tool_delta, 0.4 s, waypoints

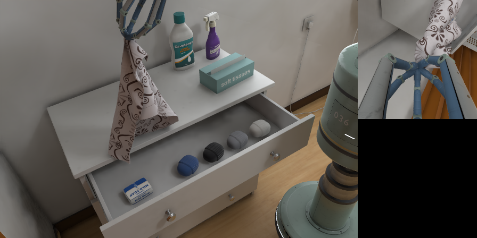R -163 327 723, -58 81 -4, 1 -5 -100, 0, tips 0 -8 189, 9 -3 189, 4 5 189, -2 3 187, -5 -2 188. Camera 923, -6 65 76, 100 9 0

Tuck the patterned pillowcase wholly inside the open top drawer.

R474559487495492501559t500534480i453516468m472461469r525465472l543514471
